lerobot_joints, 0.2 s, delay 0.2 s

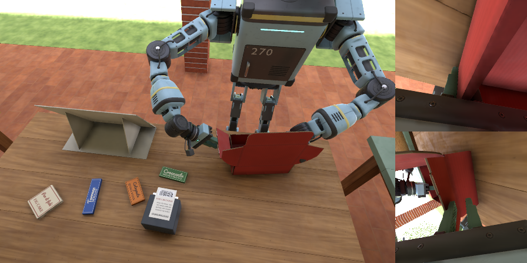R joints 93 50 -102 78 143 -61 -7, 492 -215 114, -13 77 -63, 11 -62 -78, 19. L joints 87 23 -99 85 92 -78 70, 411 90 23, -31 -6 -95, 16 -99 1, 13. Torso joints 483. Base. Camera 1016 -225 867, -61 -8 -79, -13 99 0
{"right_j1.pos": 92.5, "right_j2.pos": 49.8, "right_j3.pos": -101.7, "right_j4.pos": 77.7, "right_j5.pos": 143.1, "right_j6.pos": -60.8, "right_j7.pos": -7.4, "right_grip.pos": 17, "left_j1.pos": 87.0, "left_j2.pos": 23.2, "left_j3.pos": -99.0, "left_j4.pos": 85.0, "left_j5.pos": 92.3, "left_j6.pos": -77.8, "left_j7.pos": 69.8, "left_grip.pos": 12, "t1.pos": 483.0, "forward.pos": 0.0, "left.pos": 0.0, "turn_left.pos": 0.0}

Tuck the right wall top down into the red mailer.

{"right_j1.pos": 95.3, "right_j2.pos": 48.2, "right_j3.pos": -103.5, "right_j4.pos": 82.9, "right_j5.pos": 137.9, "right_j6.pos": -55.9, "right_j7.pos": 0.4, "right_grip.pos": 34, "left_j1.pos": 85.7, "left_j2.pos": 22.2, "left_j3.pos": -98.8, "left_j4.pos": 81.1, "left_j5.pos": 94.8, "left_j6.pos": -79.0, "left_j7.pos": 66.6, "left_grip.pos": 12, "t1.pos": 482.0, "forward.pos": 0.0, "left.pos": 0.0, "turn_left.pos": 0.0}
